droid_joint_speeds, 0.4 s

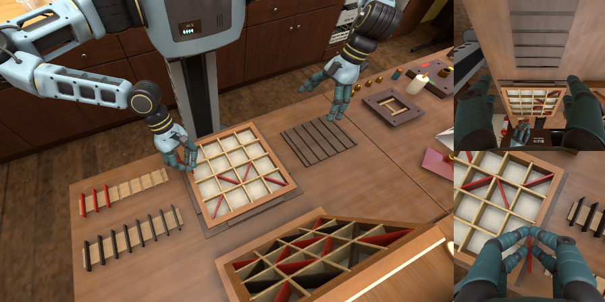R joints 95 70 -114 133 -122 57 -41, 427 -194 80, 39 17 -90, 41 -91 1, 0, tips 19 -7 130, 19 7 130, -19 9 131, -19 -9 131. L joints 105 67 -105 109 -72 76 39, 448 231 172, 0 -30 -95, 100 0 0, 112, tips 19 66 131, 19 -66 131, -19 -66 131, -19 66 131. Torso joints 679. Base. Camera 767 -214 622, -51 22 -83, 42 91 -1

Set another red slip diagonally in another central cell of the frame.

[-0.08, -0.80, 0.14, -0.32, 0.06, -0.03, 0.05, 1.00, 0.000, 0.000, 0.000, 0.000, 0.000, 0.000, 0.000, 0.000, 0.000, 0.000, 0.000, 0.000, 0.00, 0.00, 0.00, 0.00, 0.00, 0.00, 0.00, 0.00, 0.000, 0.000, 0.000, 0.000, 0.000, 0.000, 0.000, 0.000, 0.000, 0.000, 0.000, 0.000, 0.001, 0.000, 0.000, 0.000]
